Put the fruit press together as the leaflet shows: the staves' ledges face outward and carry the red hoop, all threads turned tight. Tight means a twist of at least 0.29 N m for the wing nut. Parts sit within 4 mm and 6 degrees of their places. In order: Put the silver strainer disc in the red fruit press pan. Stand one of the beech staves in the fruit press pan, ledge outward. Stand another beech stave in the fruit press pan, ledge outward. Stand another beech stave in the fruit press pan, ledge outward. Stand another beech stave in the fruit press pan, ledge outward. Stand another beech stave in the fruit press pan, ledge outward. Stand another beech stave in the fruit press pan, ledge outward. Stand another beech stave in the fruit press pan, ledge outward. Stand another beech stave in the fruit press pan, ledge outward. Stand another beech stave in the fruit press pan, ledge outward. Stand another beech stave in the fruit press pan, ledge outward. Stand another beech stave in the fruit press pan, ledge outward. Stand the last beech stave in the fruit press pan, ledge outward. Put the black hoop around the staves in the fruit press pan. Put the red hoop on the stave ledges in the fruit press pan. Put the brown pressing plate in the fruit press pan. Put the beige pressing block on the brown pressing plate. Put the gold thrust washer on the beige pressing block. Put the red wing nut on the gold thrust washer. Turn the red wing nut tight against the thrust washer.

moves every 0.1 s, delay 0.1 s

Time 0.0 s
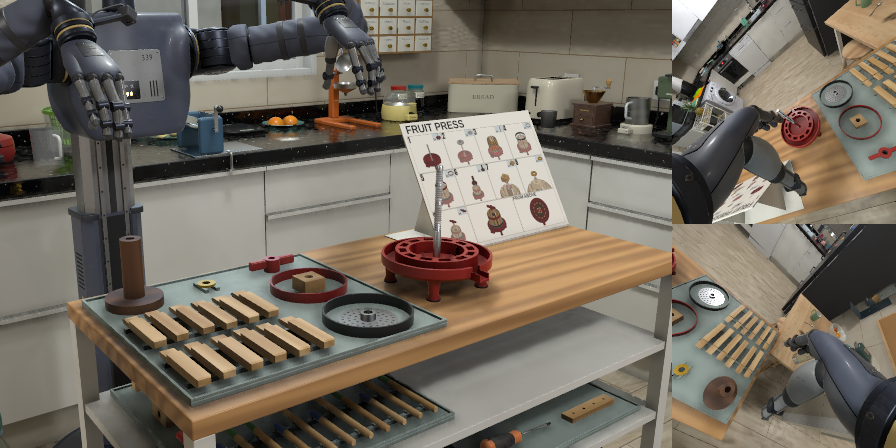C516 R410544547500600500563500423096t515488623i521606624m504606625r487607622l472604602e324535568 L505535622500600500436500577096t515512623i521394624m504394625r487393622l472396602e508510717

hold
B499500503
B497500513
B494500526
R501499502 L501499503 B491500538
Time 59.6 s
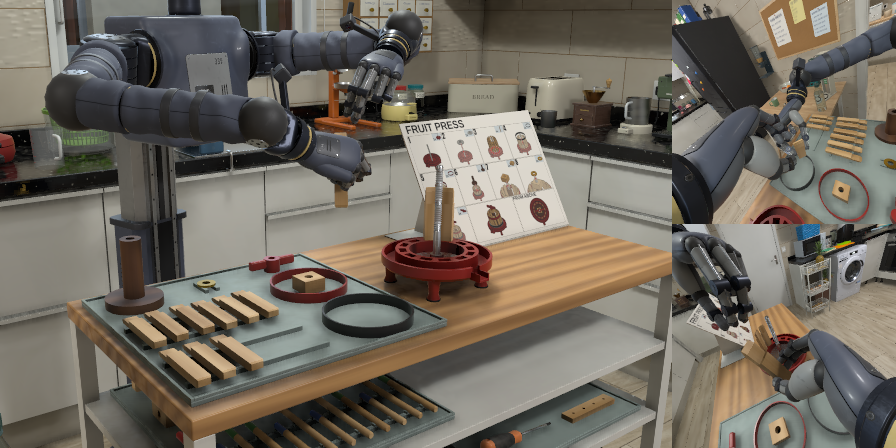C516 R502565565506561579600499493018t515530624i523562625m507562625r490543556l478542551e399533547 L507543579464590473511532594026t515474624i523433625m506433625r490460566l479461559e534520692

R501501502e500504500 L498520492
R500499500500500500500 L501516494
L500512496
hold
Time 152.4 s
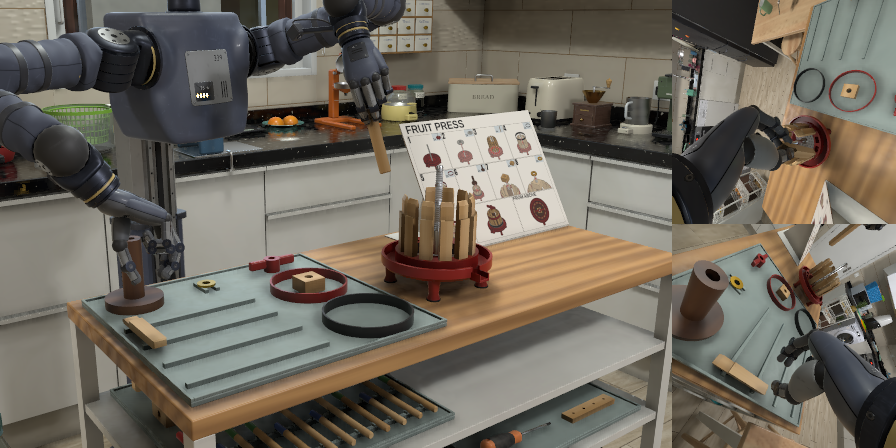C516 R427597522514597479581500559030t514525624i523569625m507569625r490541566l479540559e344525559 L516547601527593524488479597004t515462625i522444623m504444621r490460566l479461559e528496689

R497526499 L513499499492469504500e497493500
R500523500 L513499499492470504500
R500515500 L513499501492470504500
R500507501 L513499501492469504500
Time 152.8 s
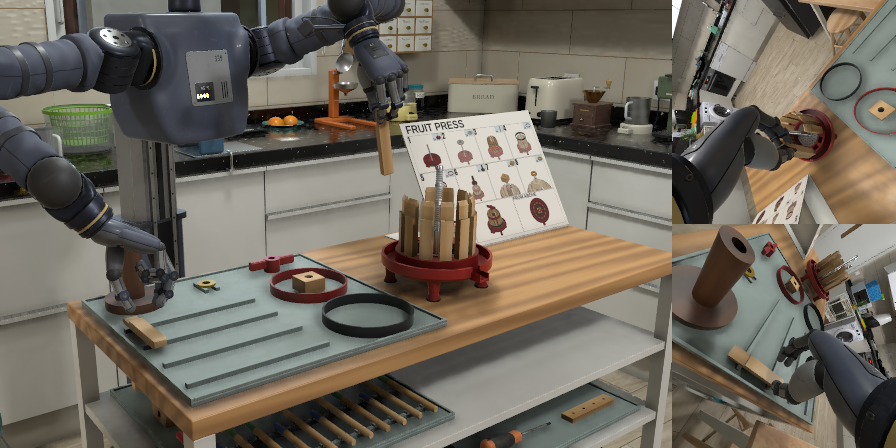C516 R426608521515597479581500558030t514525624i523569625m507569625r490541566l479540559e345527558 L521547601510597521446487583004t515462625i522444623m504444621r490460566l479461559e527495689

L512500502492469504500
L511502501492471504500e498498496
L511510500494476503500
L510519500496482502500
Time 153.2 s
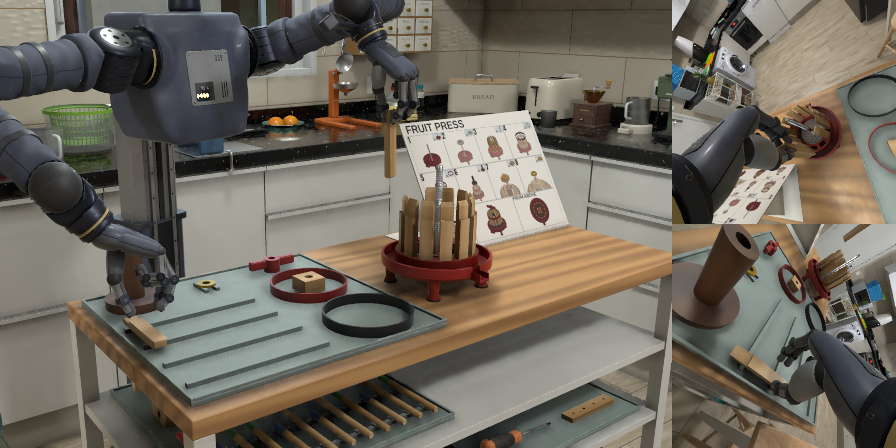C516 R426609521515597479581500558030t514525624i523569625m507569625r490541566l479540559e346527558 L526547601496599511416491553004t515462625i522444623m504444621r490460566l479461559e527495688

L508534499498489501500
L506543498
L506545498
L507541497e503519496
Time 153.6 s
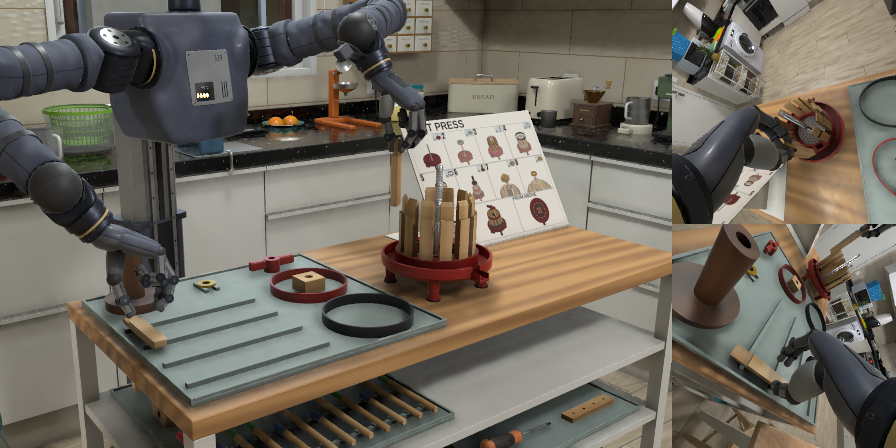C516 R426609521515597479581500558030t514525624i523569625m507569625r490541566l479540559e346527558 L529563600494600508409491541004t515462625i522444623m504444621r490460566l479461559e528501686

L509532496e501514496
L510522496
L508514497
L506508498
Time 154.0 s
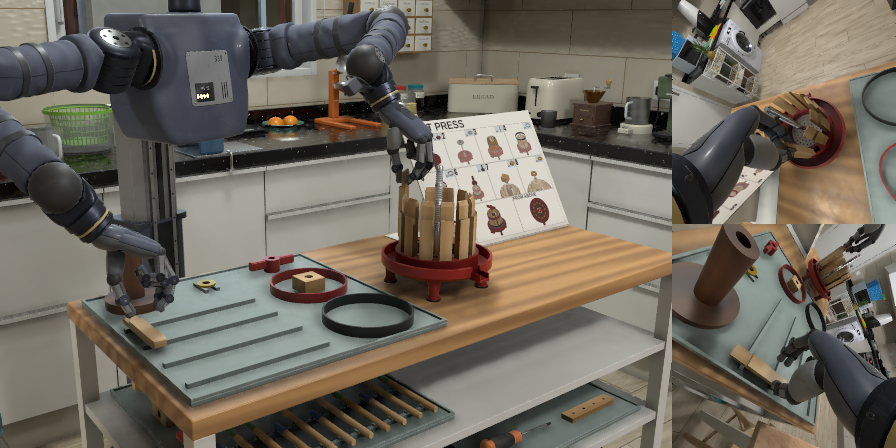C516 R426609521515597479581500558030t514525624i523569625m507569625r490541566l479540559e346528558 L533576598494600508410491542004t515462625i522444623m504444621r490460566l479461559e529509684

hold
L500500500499500500500
hold
hold
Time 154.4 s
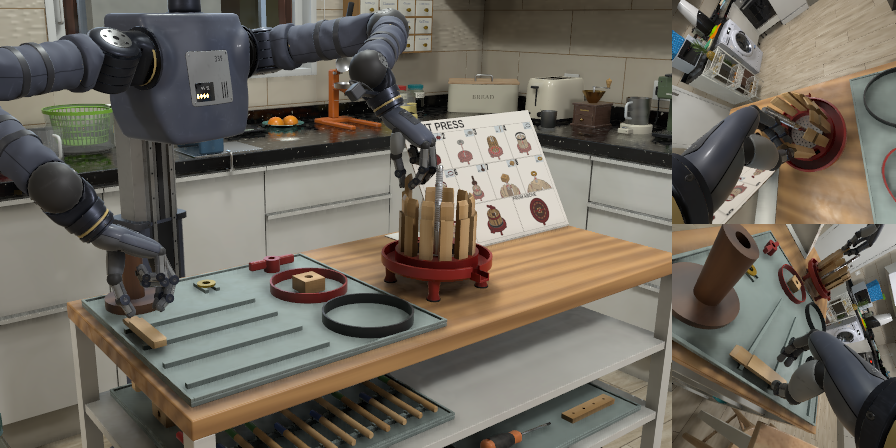C516 R426609521515597479581500558030t514525624i523569625m507569625r490541566l479540559e346528558 L534577598494600507410491542004t515462625i522444623m504444621r490460566l479461559e529510683

hold
R500501500 L500500499
R500503501 L500501498
R501504501 L499502497
R501505501 L499502496
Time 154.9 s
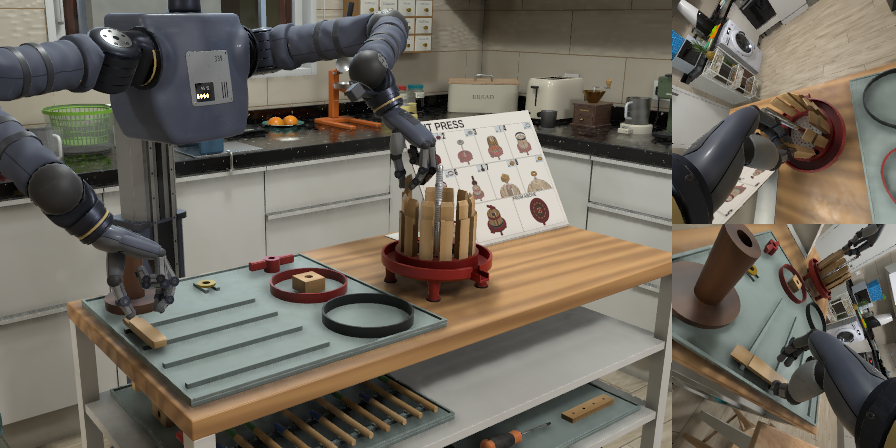C516 R426610521515597479581500558030t514525624i523569625m507569625r490541566l479540559e346528558 L534577597494600507410491542004t515462625i522444623m504444621r490460566l479461559e529510683

R501505501 L499503497
R501505501 L499504498
R501505501 L499505499
R501506501 L500505500
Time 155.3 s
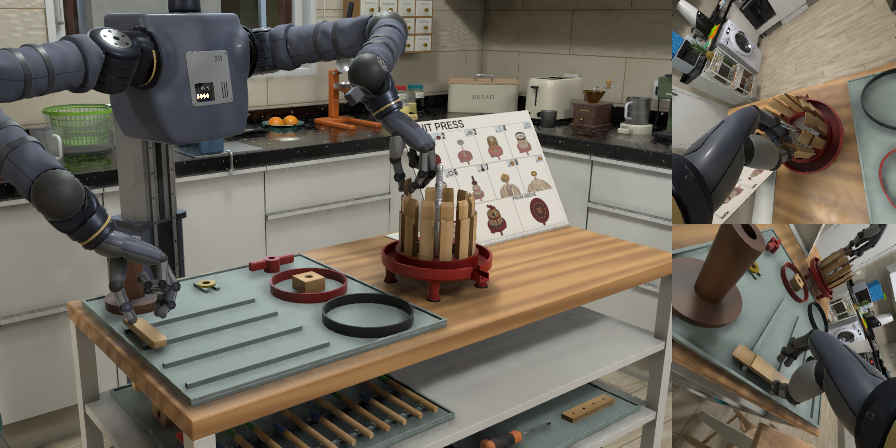C516 R427612522515597479581500558030t514525624i523569625m507569625r490541566l479540559e347529558 L533579596494600507410491542004t515462625i522444623m504444621r490460566l479461559e528511682

R501506501 L500505501
R500505501 L500505501499500500500
R500505500 L500505500
R500505500 L500505500
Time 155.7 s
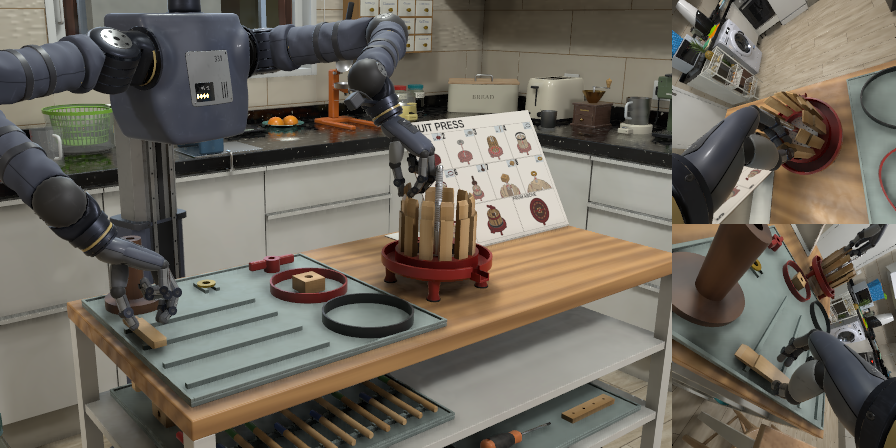C516 R427614522515597479581500558030t514525624i523569625m507569625r490541566l479540559e347529557 L533581596494600506410492542004t515462625i522444623m504444621r490460566l479461559e528513682

R500505501 L500506500
R501505501 L500506500
R502505502 L500505500
R502504502 L500505500
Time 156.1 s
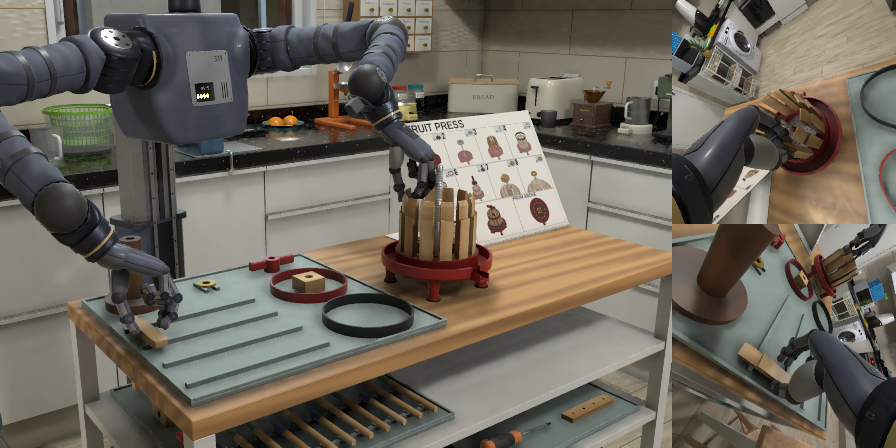C516 R427617522515597479581500558030t514525624i523569625m507569625r490541566l479540559e348530557 L533584596494600506410492542004t515462625i522444623m504444621r490460566l479461559e529514681

R502502502 L500505500
R501501501 L500504501
L500504501
hold
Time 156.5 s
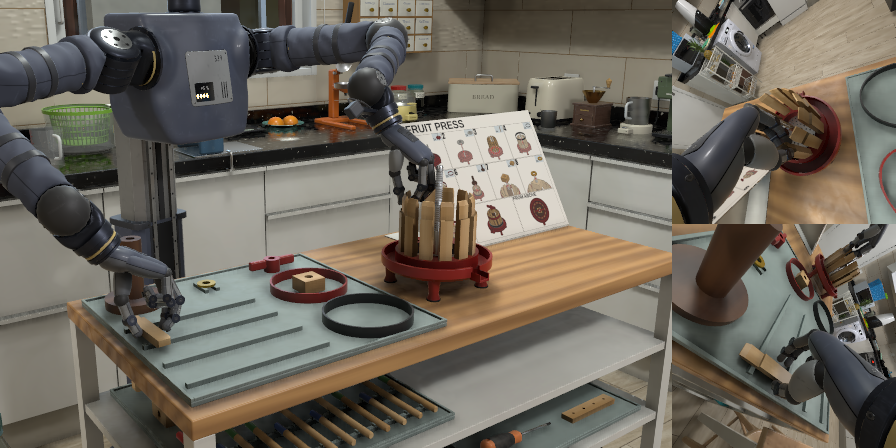C516 R428618523515597479581500558030t514525624i523569625m507569625r490541566l479540559e349531557 L533585596494600506410492542003t515462625i522444623m504444621r490460566l479461559e529515681

hold
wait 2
Rt501505500i501495500m500495500 Lt500497499i500503499m500502499
Lt501500500i500501500m500501500
Ri500495500m500495500 Lt500501500i500498500m500498500
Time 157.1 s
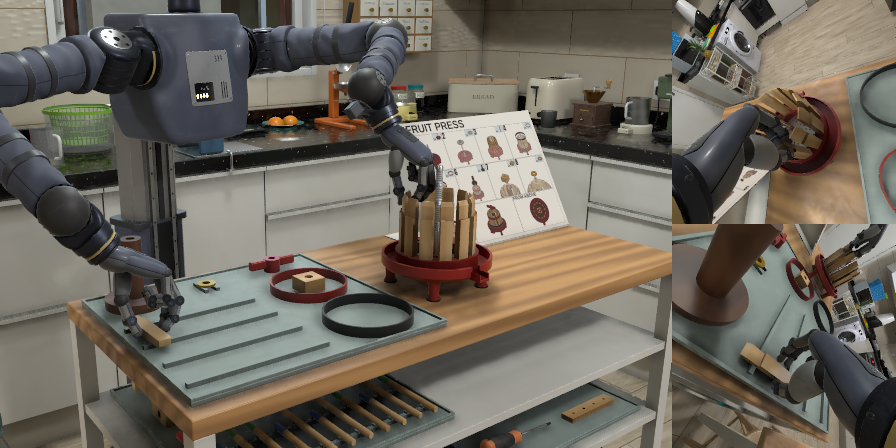C516 R428618523515597479581500558026t515527624i524567625m507567625r490541566l479540559e349531557 L533585596494600506410492542004t515463625i522444623m504444621r490460566l479461559e529515681

Rt500504500i500495500m500495500 Lt500502499i500497500m500497500
Rt500499500i500495500m500495500 Lt500503499i500496500m500496500
Ri500497500m500500499 Lt500510499i500491501m500491502
Rt500506499i499498499m500498499r500500499 Li501492502m501491503
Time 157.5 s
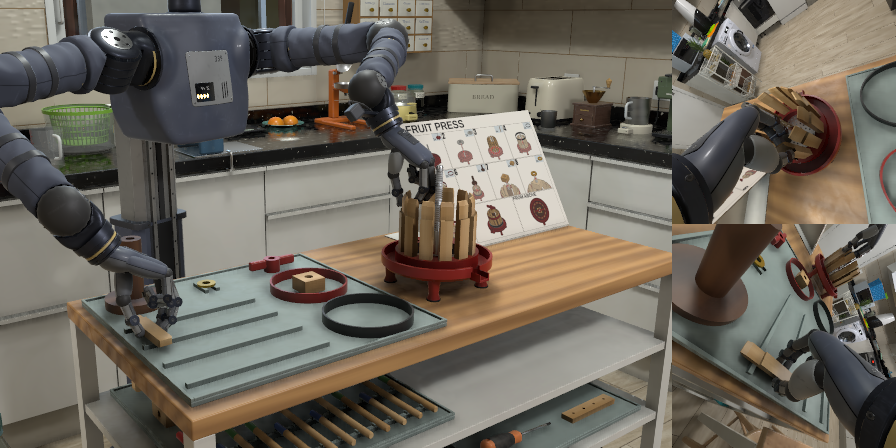C516 R428618523515597479581500558020t515527625i524562626m507562626r490541566l479540559e349531557 L533586596494600506410492542011t515466624i522440623m504440621r490460566l479461559e529516681

Rt501514497i499498499m499497498r500500497l500500498 Lt500507500m501494503
Rt502517495i499495498m499494497 Li501499501m501494503
Rt501514496m499493497r500500497l501500497 Li501500501m502494503
R500498500t501514496i499492497m500491497r500500497 L500497499m502494502
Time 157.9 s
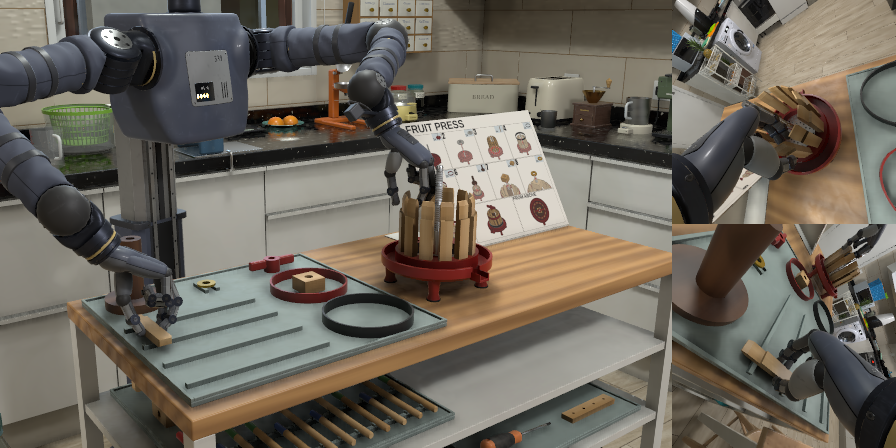C516 R428618523515597479581500558018t515531624i524563626m506563625r490540564l479540557e349531557 L533586596494600506409492542026t515474624i523433625m505434624r490460566l479461559e529516681

R500493500t501513496l501501498 L500493499i500499500
R502484500501501499500i499492498r500500497l500500498 L500485498500501500500m502496501e499490500
R506474502502504499500 L501477498t500499500m502496501e499485502
R512466507505510499500t501515496m499493497r500500497l500500498 L501468498e498482501
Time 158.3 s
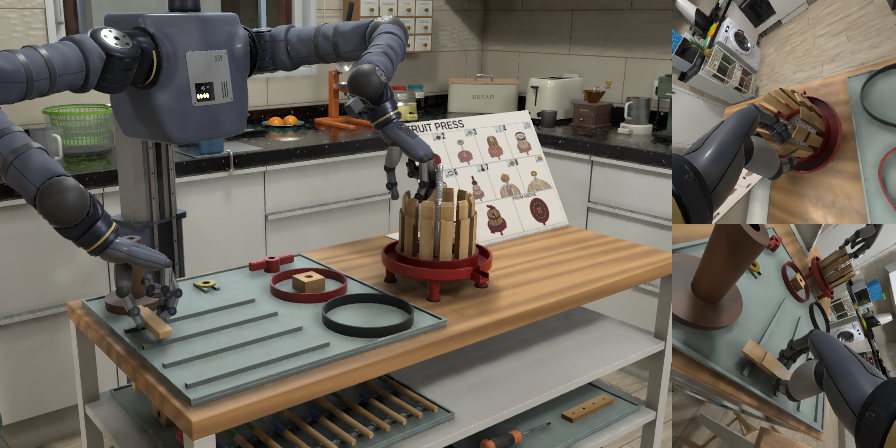C516 R429611523515597480583499556017t515530624i524562625m506562625r490540560l479540555e347529558 L533581596493600506409491542027t515474624i523433625m506432626r490460566l479461559e529512682

R521462513510517498500 L502461498e498480503
R529460516514523496500 L502458498500500501500m501495500e497479503
R534459518516526496500r500501498l500501498 L501459498500498502500m500500499
R535462521516527496500 L498466496500495504500m499504499
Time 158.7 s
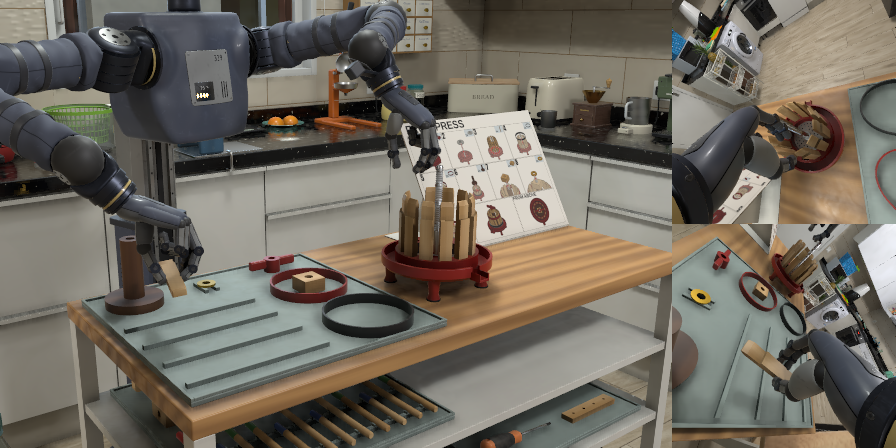C516 R438596529515598491594488531017t515530624i524562626m506562625r490540559l479540553e344526559 L533566596493600506409491541029t515474624i523433625m508427626r490460566l479461559e528506683

R536467522515526496500 L494475492500490508500m499505499
R537474522515525496500r500501499l500501499 L492484490500487510500
R537481522514523496500 L493489488500485511500
R536484522513522496500 L493492488500485511500
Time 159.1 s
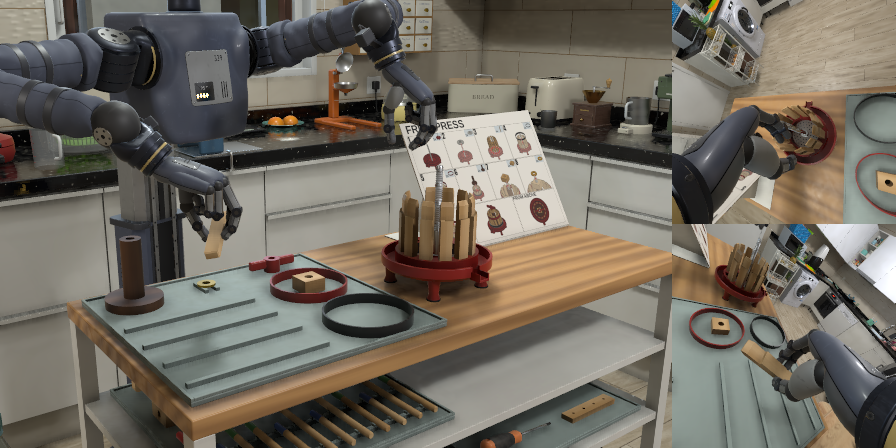C516 R454583539520598506598480490017t515530624i524562626m506562625r490542557l478542551e345526558 L530556592480598503406480527026t515474624i523433625m507432625r490460566l479461559e525502679

R535485522513522496500m500493497r499501499 L493493489500485511500
R535485523513522497500 L493492489499485511500
R536484523513522497500 L492491489499485511500
R540483525514525496500 L491491488499484512500
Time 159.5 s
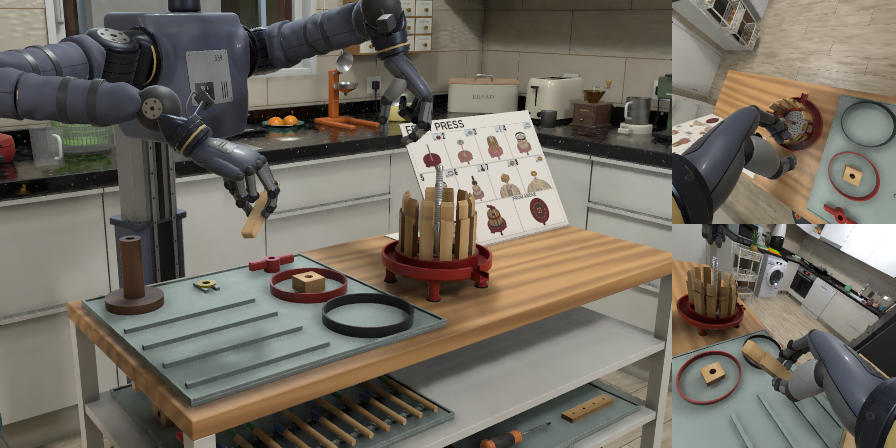C516 R470576549529594517588481456017t515530624i524562626m506562625r490542556l478542551e353529554 L526552587463593496407464505026t515473624i523433625m507432625r490460566l479461559e520503672

R544482527515527496500 L490491486499482514500
R546481528516528495500 L490490486500481515500
R545482528516528495500 L490491487500481514500
R539484526514524496500e558512496 L489495488499484512500
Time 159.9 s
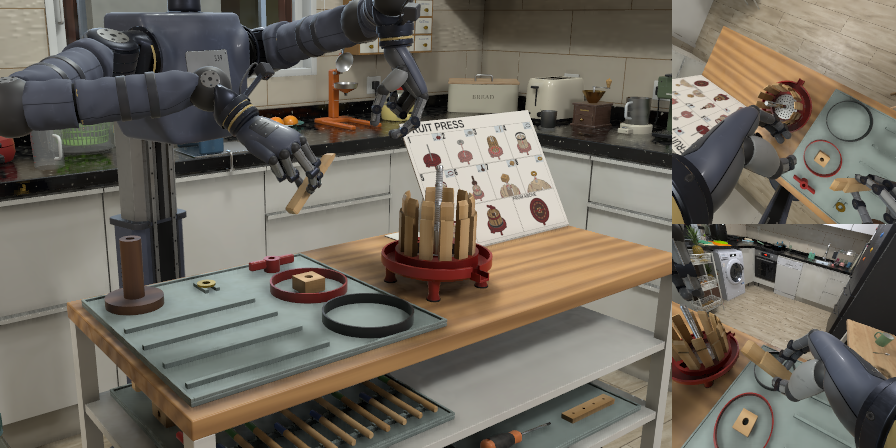C516 R490568561543587524562490422017t515530624i524562626m506562625r489542556l478542551e372537549 L521547580447583483419445481026t515473624i523433625m507432625r490460566l479461559e514505664

R530487521511519497500 L489499489499487509500
R517492513506512499500 L488506491500492505500
R507497505503505500500 L486512493500497502500e497503496
L487514494
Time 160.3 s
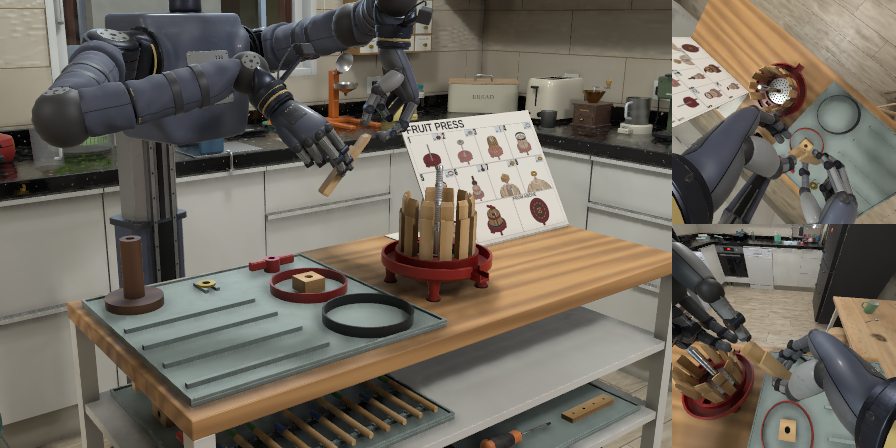C516 R501563568552582523542500409017t515530624i524562626m506562625r489542556l478542551e392541548 L516549575442577474430436468026t515473624i523433625m507432625r490460566l479461559e509507658

Rt500514496r500501500 L489513495
R500500501 L493509497
L497505499
hold
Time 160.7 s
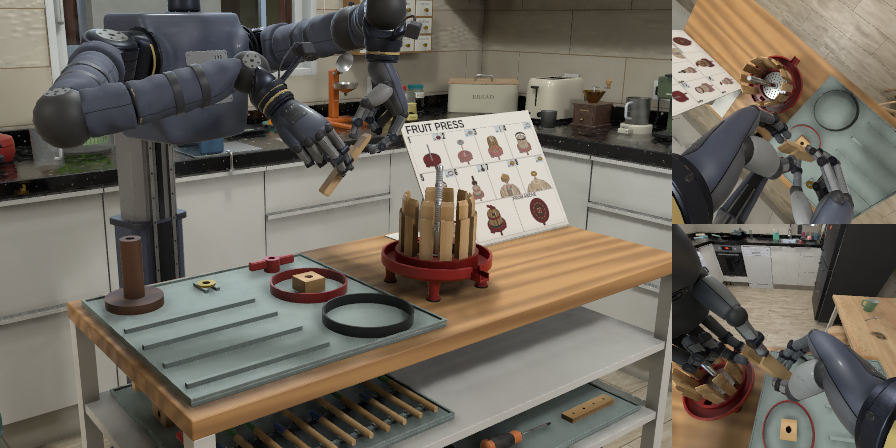C516 R501563568552582524541500409017t515530624i524562625m506562625r490543556l478542551e393541548 L512553573442577474430436468026t515473624i523433625m507432625r490460566l479461559e509509658

hold
hold
Lt500494500i498503500m498503500
Li499506499m498506498
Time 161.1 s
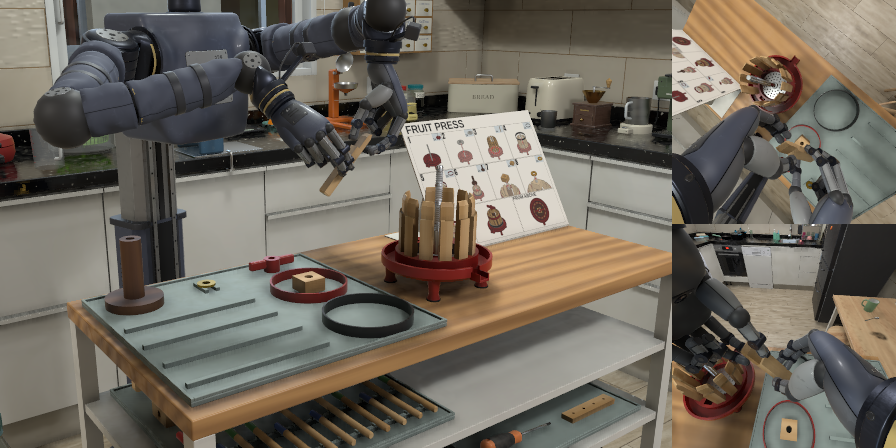C516 R502563568552582524541500409017t515530624i524562625m506562625r490543556l478542551e393541548 L512554573442577474430436469026t515473624i523433625m507432625r490460566l479461559e509509658

Lt500494500i499506498
Lt501493500i500506498m499506497
Lt501493499i499506498m499506497
Lt501493499m500506497
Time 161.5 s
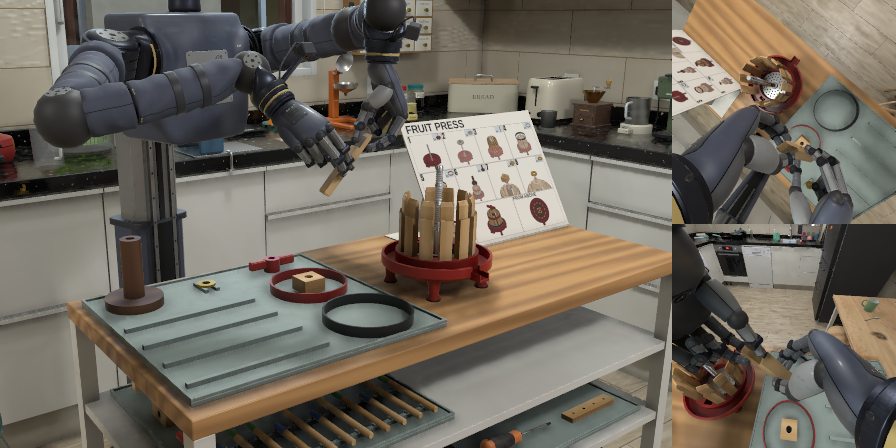C516 R502563568552582524541500409017t515530624i524562625m506562625r490543556l478542551e393541548 L512554573442577474430436469011t516465624i522440623m504440623r490460566l479461559e509509658

Lt501493499i499505499m500505498
Lt500493499i500505499m500505498
Lt500492499
Lt500490498
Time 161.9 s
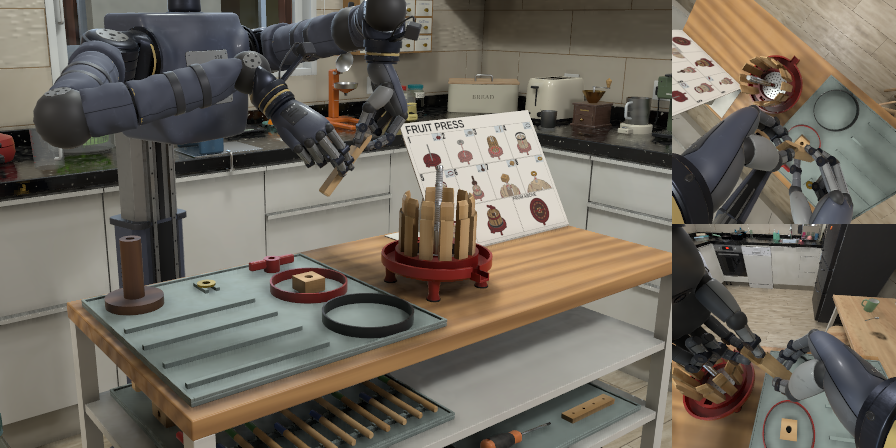C516 R502563568552582524541500409017t515530624i524562625m506562625r490543556l478542551e393541548 L512554573442577474430436469005t516463625i522443623m504443621r490460566l479461559e509509658

Lt500488496
Lt499487496
Rt500511497i499495498m500494498 Lt499486495
R500498500t500504499i500498499m500498499 L500499500
R500497500t500499500i500501500m500501500 L500498500
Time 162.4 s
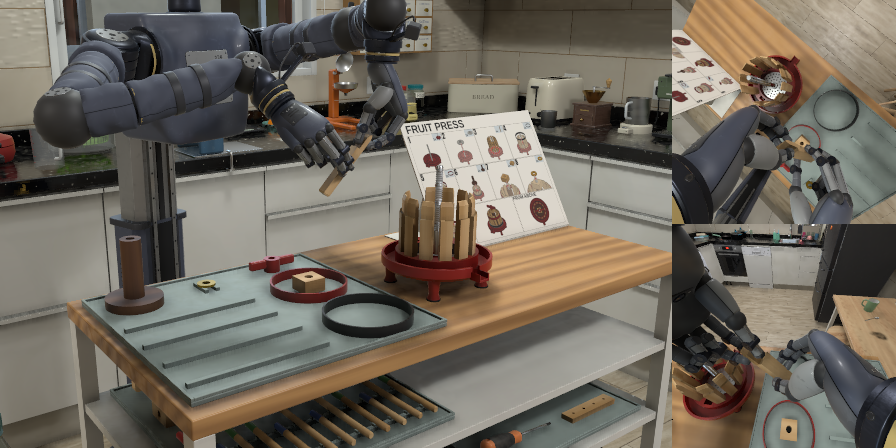C516 R502563568552582524541500409017t515530624i524562625m506562625r490543556l478542551e393541548 L512553573442577474430436469004t515461625i522443623m504443621r490460566l479461559e509509658

R500497500t500498500i500502500m500502500 L499497500
R500497500t500497500i500503500m500503500
R499497500t500496500i500504500m500504500 L500499501
R497496499t500496500i500505500m500505500r500498503l501498502
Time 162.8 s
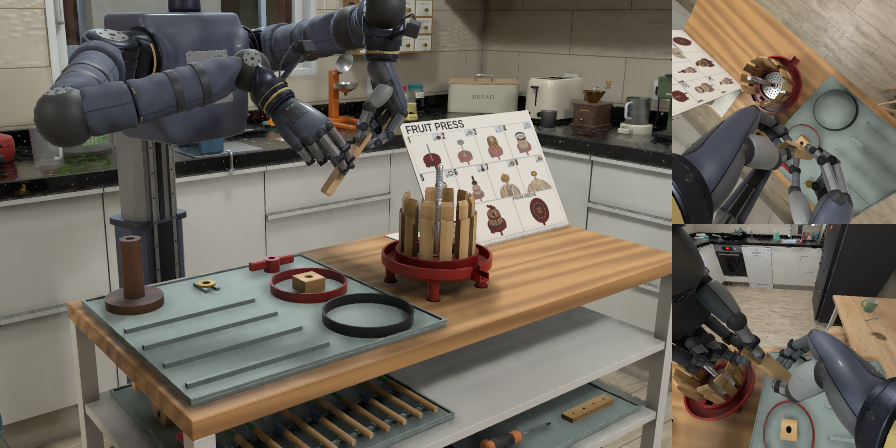C516 R502562568552582524541500409022t515527624i524564625m506564625r490543556l478542551e393540548 L512553573442577474430436469004t515461625i522443623m504443621r490460566l479461559e509509657

R492490498t500498500i500504500r500499503l500499503 L501499501
R486484497499499501500r500498506l501498506 L502498503500503499500
R477480501496495506500r500500504l500499503 L505496509499510496500
R471478507493490511500l501498503 L509494515498517492500
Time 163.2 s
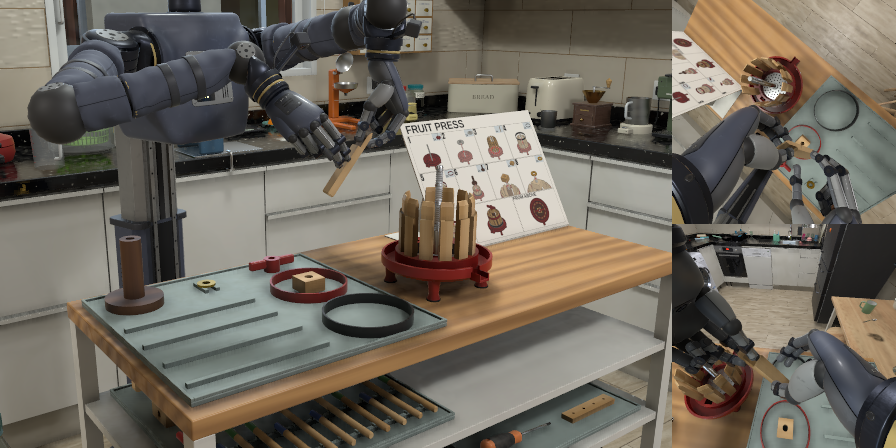C516 R497557567550583524543500410031t514524624i524569625m506569625r490541561l478540555e389536547 L513552574442578476428437471004t515461625i522443623m504443621r490460566l479461559e511508659

R471480511492488514500r500500502l501499503 L513492521497523489500
R475485513493489514500r500500502 L515491525496527487500
R484492510495492509500r500500502 L516491526496528487500e523488533
R493497504498496504500r500500502l500500501 L516491525496528487500
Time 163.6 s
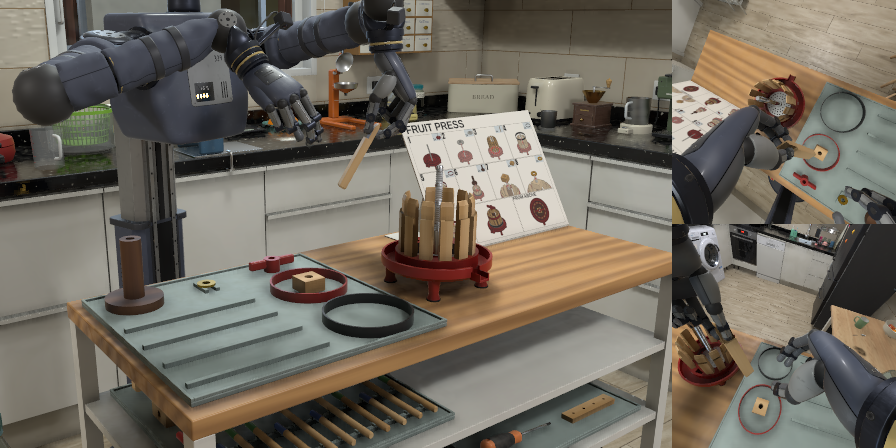C516 R485550571532592521555500417031t514524624i524569625m506569625r490541563l479539558e387531546 L518550583449585489415448498004t515461625i522443623m504443621r490460566l479461559e518505668

R497499501499499502500 L514493525497529486500
Rr500499501 L514495525497529486500
Rr500499501 L514497526497528487500
L515498527497528487500e515497539
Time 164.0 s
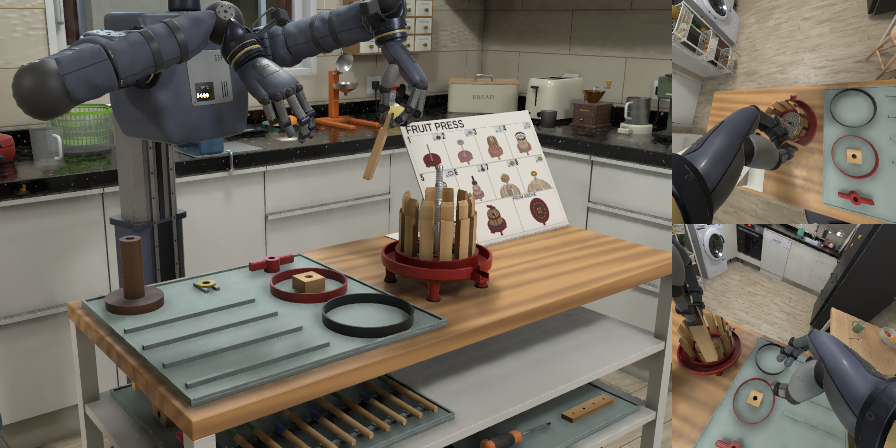C516 R483550572528594520558500419031t514524624i524569625m506569625r490541565l479538559e387529546 L525547594466594504414468539004t515461625i522443623m504443621r490460566l479461559e527502683

L514499526496528487500
R500500500 L513502525497526487500
L510513519498521490500
L508526511499514494500
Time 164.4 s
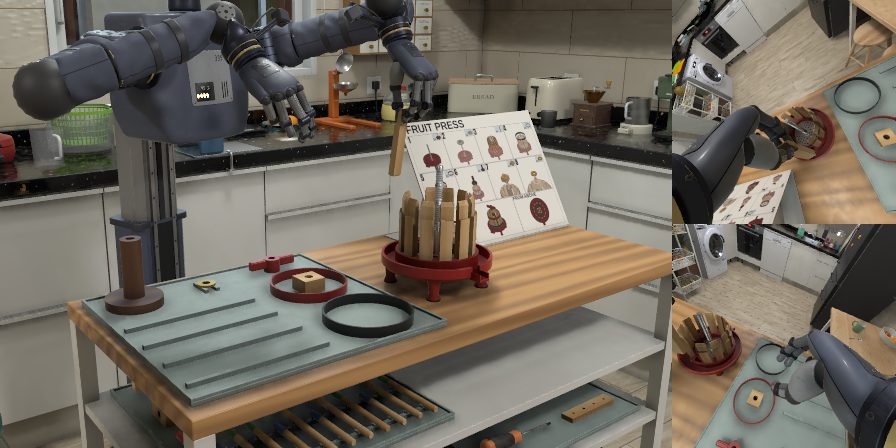C516 R483550572528594520558500419031t514524624i524569625m506569625r490540566l479538559e387530546 L532547606489599508433486573004t515461625i522443623m504443621r490460566l479461559e533502700

L505538504499507497500
L503545499
L501546498e503520499
L501540498e501515496
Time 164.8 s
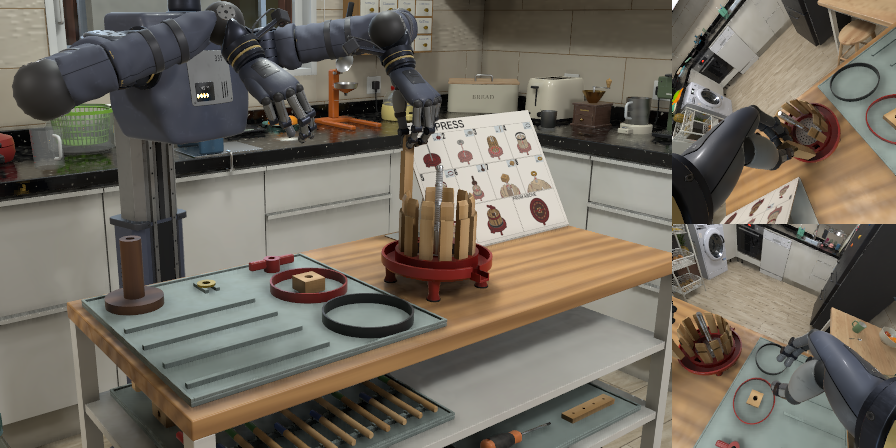C516 R483550572528594520558500419031t514524624i524569625m506569625r490540566l479538559e387530546 L535562608496600508443491581004t515461625i522443623m504443621r490460566l479461559e536511705

Re500499500 L501529499
L501519499
L500509499
L500504500
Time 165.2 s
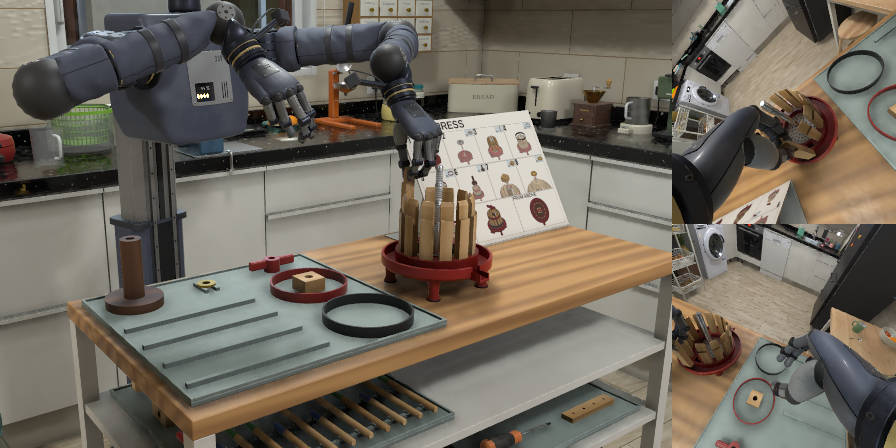C516 R483550572528594519558500419031t514524624i524569625m506569625r490540566l479538559e387529546 L535576607496600508442491581004t515461625i522443623m504443621r490460566l479461559e536516704

hold
L500500500
hold
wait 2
L499500501498501500500
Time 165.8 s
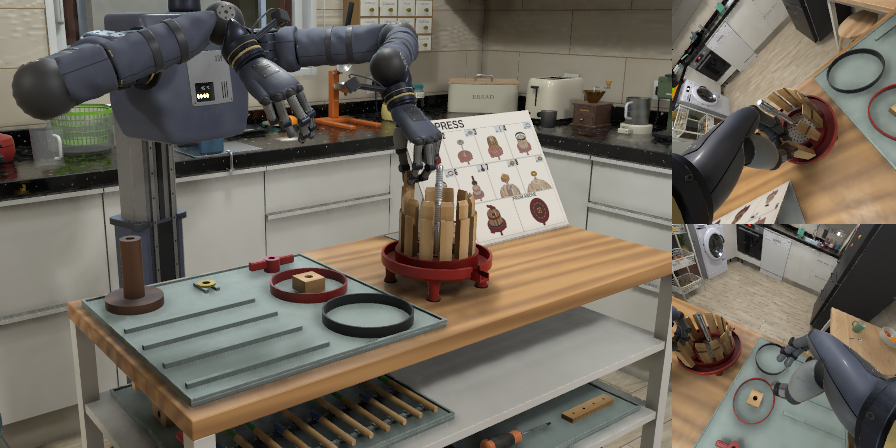C516 R483550572528594520558500419031t514524624i524569625m506569625r490540566l479538559e387529546 L535577607496600508442491581004t515461625i522443623m504443621r490460566l479461559e536517703

L500501501497502499500
L501501500498502499500
L502501499499502500500
L503500497
